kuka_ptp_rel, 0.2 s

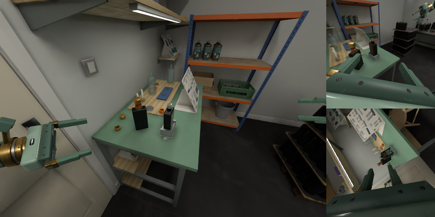R joints -43 65 81 118 144 -78 92, 386 -429 378, 70 56 -45, -47 -12 -88, 40. L joints 2 47 20 131 -94 70 -71, 414 232 286, 48 -85 -22, -87 -42 -25, 110. Torso joints 312. Base. Head -4 36. Camera 163 -5 564, 81 -6 -59, -7 -100 0

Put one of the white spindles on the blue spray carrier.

R: PTP_REL {A1 -0.03, A2 0.06, A3 0.15, A4 0.33, A5 -0.19, A6 0.12, A7 0.33}
L: PTP_REL {A1 -0.22, A2 -0.07, A3 0.30, A4 -0.20, A5 0.27, A6 0.18, A7 -0.42}
SET_base({forward 0.8, left -32.2, turn_left 3.89})
